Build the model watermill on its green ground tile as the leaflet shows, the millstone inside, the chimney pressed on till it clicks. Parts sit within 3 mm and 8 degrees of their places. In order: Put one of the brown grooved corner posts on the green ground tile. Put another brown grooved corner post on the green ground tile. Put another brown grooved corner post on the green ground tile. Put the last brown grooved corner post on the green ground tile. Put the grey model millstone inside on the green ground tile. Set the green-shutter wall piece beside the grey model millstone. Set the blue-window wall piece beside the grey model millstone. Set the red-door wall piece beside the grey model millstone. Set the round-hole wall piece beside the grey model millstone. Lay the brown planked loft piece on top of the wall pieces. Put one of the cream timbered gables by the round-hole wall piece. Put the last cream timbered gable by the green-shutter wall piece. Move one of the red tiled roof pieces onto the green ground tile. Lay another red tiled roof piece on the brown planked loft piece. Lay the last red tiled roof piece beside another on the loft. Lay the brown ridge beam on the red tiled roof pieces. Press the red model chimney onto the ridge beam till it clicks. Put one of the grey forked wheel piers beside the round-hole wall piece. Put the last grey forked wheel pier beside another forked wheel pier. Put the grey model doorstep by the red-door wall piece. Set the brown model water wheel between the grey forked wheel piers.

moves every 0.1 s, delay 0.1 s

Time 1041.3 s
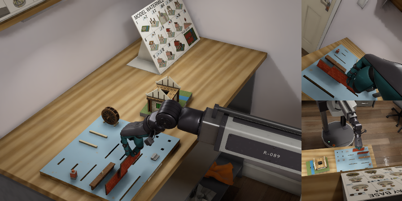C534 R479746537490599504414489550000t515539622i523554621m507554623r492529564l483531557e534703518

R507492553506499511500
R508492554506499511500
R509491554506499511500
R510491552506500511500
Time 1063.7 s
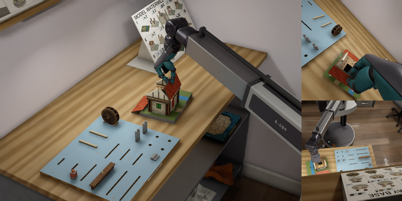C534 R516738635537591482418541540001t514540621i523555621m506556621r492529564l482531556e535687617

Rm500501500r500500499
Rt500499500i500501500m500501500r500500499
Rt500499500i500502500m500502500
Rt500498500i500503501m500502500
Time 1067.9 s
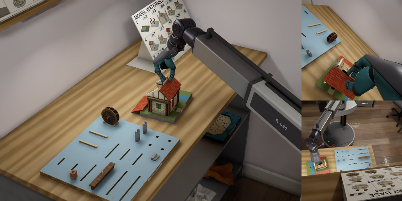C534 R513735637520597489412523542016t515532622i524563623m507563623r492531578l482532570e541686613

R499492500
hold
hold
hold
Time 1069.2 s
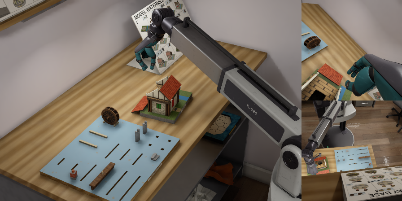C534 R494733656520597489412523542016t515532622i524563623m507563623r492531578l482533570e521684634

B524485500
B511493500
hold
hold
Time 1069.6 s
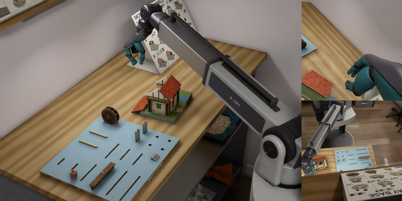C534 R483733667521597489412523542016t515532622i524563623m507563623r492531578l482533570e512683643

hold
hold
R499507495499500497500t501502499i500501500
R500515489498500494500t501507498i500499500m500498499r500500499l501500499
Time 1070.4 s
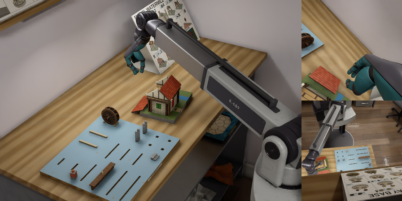C534 R484743660533593484416536540012t515535622i524563623m507562622r491531578l482532570e507691640

R500540476494499486500
R500532482496499489500
R500522490498499493500
R499513496499500497500
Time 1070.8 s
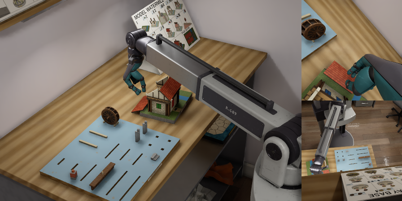C534 R486760650551583477424555535014t515533622i524562623m507562623r491531578l482532570e498705636

R499508499
R499504500
R500501500
R500500500
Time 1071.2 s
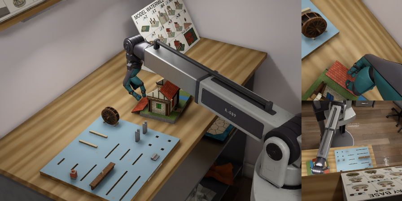C534 R486764649553582476426558534014t515533622i524562623m507562623r491531578l482532570e496709635

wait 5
R499503499
R498506499
R498508499
R498507500
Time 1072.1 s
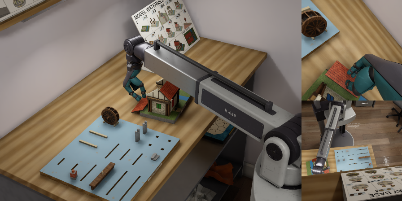C534 R486765649553582476426558534014t515533622i524562623m507562623r491531578l482532570e496710635

hold
hold
hold
R500501499
R500502499
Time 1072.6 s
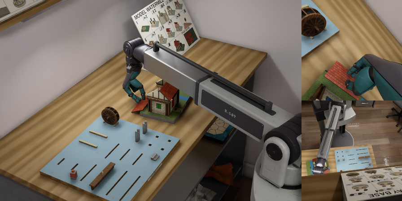C534 R485767649553582476426558534014t515533622i524562623m507562623r491531578l482532570e496712635

R499503500
R499503500
R499503500
hold
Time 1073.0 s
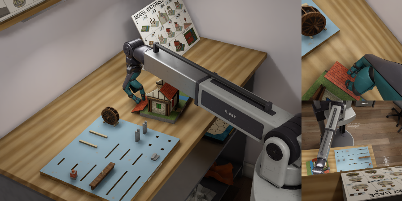C534 R485768649553582476426558534014t515533622i524562623m507562623r491531578l482532570e496713635

R500501500
R500501500
R500502500
R499502500499500500500
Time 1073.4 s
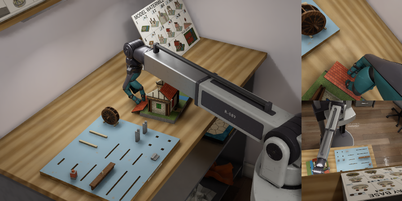C534 R485769649553582477426558534014t515533622i524562623m507562623r491531578l482532570e496713635

R499500500500500500500
hold
Rm500502501
Rm500501501
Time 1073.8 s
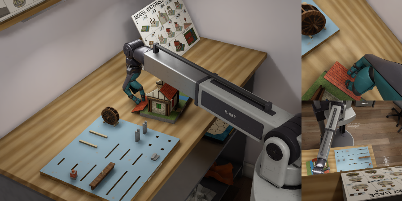C534 R485769649552582477426557535013t515533622i524562623m506561622r491531578l482532570e496713635

hold
R500500500
hold
R499500500499500500500m500502501
R499501500
R497501501m500502500
R496501502
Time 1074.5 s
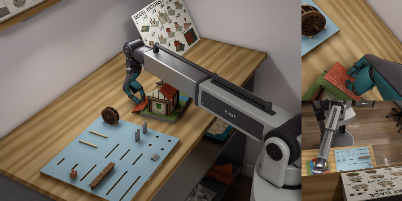C534 R485769649552582476426558534013t515533622i524562623m506561623r491531578l482532570e496713635

R495501502
R495500502m500499500
R495500501
R495501501
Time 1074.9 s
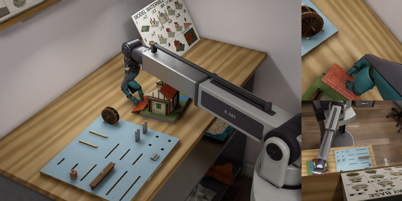C534 R483769650552582476426558534014t515533622i524562623m506563623r491531578l482532570e494713636

R496501501
R496502502
R496502502
R496501501
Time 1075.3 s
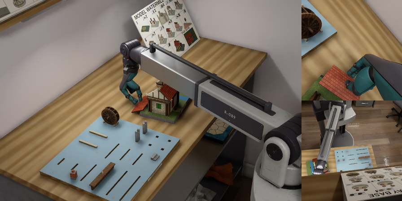C534 R482769650552582476426558534014t515533622i524562623m506562623r491531578l482532570e493714637

R496500501
R496500501
R497500501
hold
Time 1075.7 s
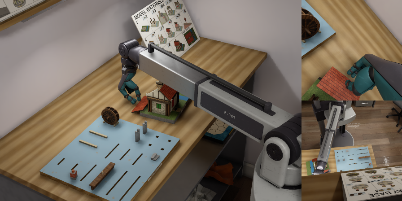C534 R480770651552582476426558534014t515533622i524562623m506562623r491531578l482532570e491714638

hold
hold
R502494499500500499500
R506488497
R510486495499500498500
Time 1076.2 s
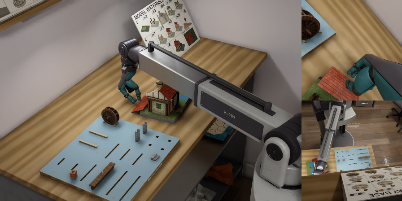C534 R481768651553581476426558534014t515533622i524562623m506562623r491531578l482532570e491713638

R514488493499500497500
R516490492499500497500
R517492492499500498500
R515497493
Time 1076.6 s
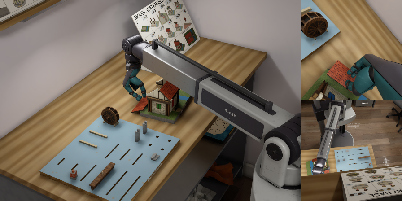C534 R487763648555579475428561533014t515533622i524562623m506562623r491531578l482532570e495709635

R512502495
R507503497
hold
hold
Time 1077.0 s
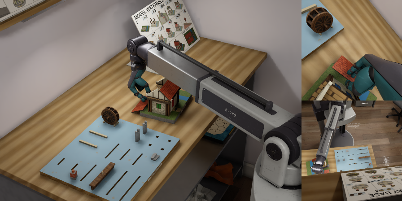C534 R491764646556579475428561533014t515533622i524562623m506562623r491531578l482532570e500709633

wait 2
R499501500
R500502500
R500503500
R499503500
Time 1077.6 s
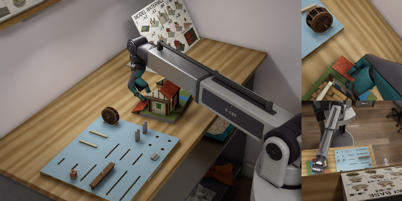C534 R491764646556579475428561533014t515533622i524562623m506562623r491531578l482532570e500709633

R499502500
R499502500
R500502500
hold
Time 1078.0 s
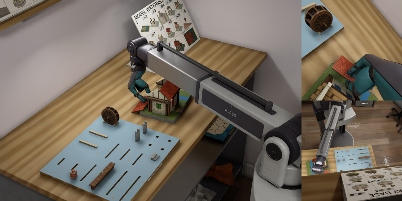C534 R491765646556579475428561533014t515533622i524562623m506562623r491531578l482532570e500710633

R500502500
R500500500
hold
Rm500501500
hold
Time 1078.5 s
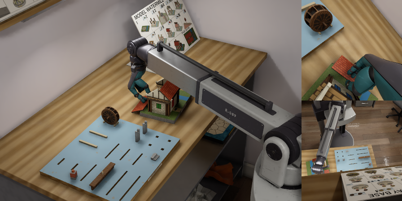C534 R491765646556579475428561533013t515533622i524562623m506562623r491531578l482532570e500710633

Rm500501500
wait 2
R499501500
hold
R498502500
R498502500
R497502501m500502501
R497502501
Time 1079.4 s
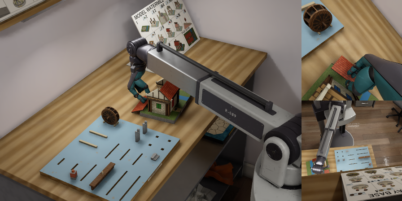C534 R491766646556579475428561533013t515533622i524561623m506561622r491531578l482532570e499711634

R496502501
R496501501i500502500
R496501502i500501500m500503501
R497502502m500503501
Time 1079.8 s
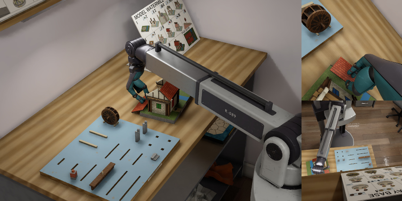C534 R489766647556579475428561533014t515533622i524562623m506562623r491531578l482532570e498711634

R497502501m500502501
R497502501
R496502501
R497502501
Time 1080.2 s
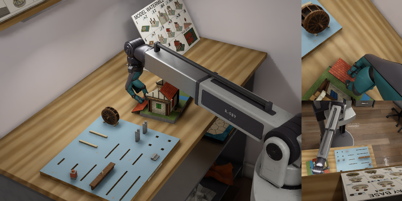C534 R488767647556579475428561533014t515533622i524562623m506562623r491531578l482532570e497712635

hold
hold
R499499500
R499498500t500498500i500502500m501505501
R499497500t500494500i500505501m501509501
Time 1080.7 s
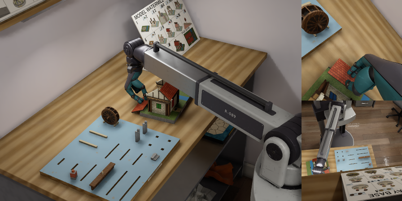C534 R488767647556579475428561533014t515533622i524562623m506562623r491531578l482532570e496712635

R500497500t500491500i500509500m500508499
R499497500500500501500t500489500i500510500m500508499
R498498500501500503500t500489500i500511500m499508499
R498498501502500504500t500489500i500512499m500510500
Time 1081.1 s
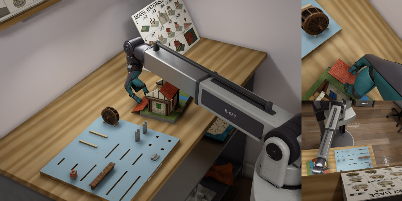C534 R487766648555580475428561533034t515523622i524572624m507573623r491531578l482532570e496711635

R498498501502500504500t500488500i500512499m500511500
R498498501502500504500t500491500m500509500
R498499500502500504500t500494500
R498499500502500504500
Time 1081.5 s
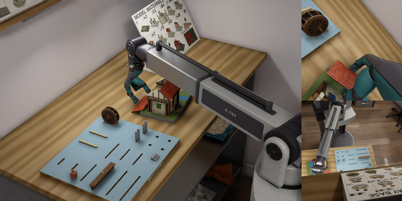C534 R487765648550583477424555535059t515511622i524585623m506585623r491531578l482532570e499710634

R497500500502500505500
R497500501502500505500
R498501501502500504500
R498502501502500504500
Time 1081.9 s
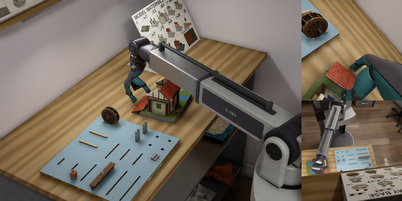C534 R486765648545587480421549536061t515509622i524585623m506586623r491531578l482532570e501710633

R498502500502500504500
R498502500502500504500
R498502500502500504500
R498502501502500504500
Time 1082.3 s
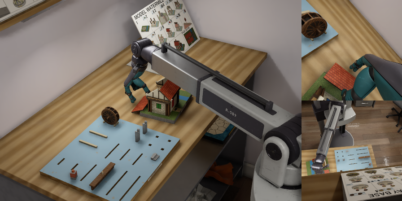C534 R485766649540590482419544537062t515509622i524585623m506586623r491531578l482532570e504711631

R498502500501500504500
hold
R499501500
hold
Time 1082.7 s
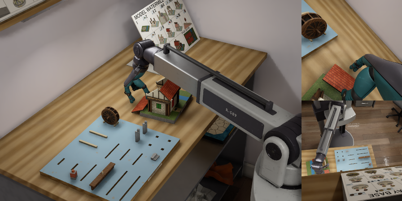C534 R484767649536592483416539538062t515509622i524585623m506586623r491531578l482532570e506711630

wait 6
R501501500501500501500
R502502499502500503500
R503503498502500503500
R504503498501500502500
